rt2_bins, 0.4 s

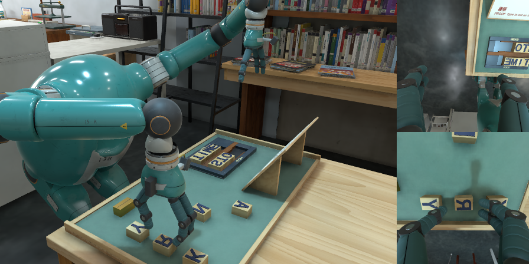R 595 -301 799, 0 -1 -100, 100 7 0, 58, tips 0 -38 145, 12 37 146, -12 37 147. L 464 340 974, 0 0 -100, 0 -100 0, 126, tips 0 75 145, 12 -74 147, -12 -74 147. Base. Camera 953 -725 1242, -51 77 -39, 83 56 1

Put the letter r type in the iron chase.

0 129 127 124 128 128 127 156 128 132 128 128 124 128 128 124 128 128 128 128 128 128 128 0 128 128 128 128 128 128 128 128 128 128 128 128
